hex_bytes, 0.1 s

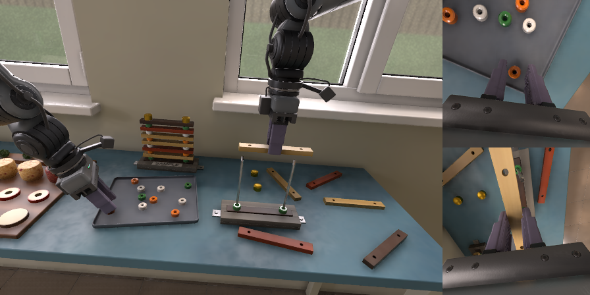R 137 229 479, 0 100 -4, -4 -4 -100, 21. L -254 392 447, 40 90 17, 39 0 -92, 30. Base. Camera 429, 3 45 89, 100 -6 0

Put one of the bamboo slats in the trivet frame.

7D284480B800800800FEC800800800800800800AD8800800800
